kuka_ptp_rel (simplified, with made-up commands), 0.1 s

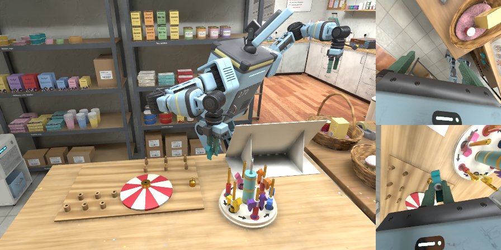R joints -39 70 74 120 -93 104 -77, 279 -545 204, -1 0 -100, 100 -2 -1, 18. L joints 8 124 25 102 123 -89 24, 422 418 380, 0 0 -100, 0 -100 0, 110. Torso joints 437. Base. Camera 808 -1224 727, -63 64 -44, 72 69 -2

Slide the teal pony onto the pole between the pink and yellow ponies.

R: PTP_REL {A1 0.49, A2 3.90, A3 -0.90, A4 -3.77, A5 0.63, A6 -0.63, A7 -3.82}
R: GRIP(0.3)
L: PTP_REL {A1 -0.05, A2 0.03, A3 0.01, A4 -0.04, A5 0.01, A6 0.02, A7 -0.02}
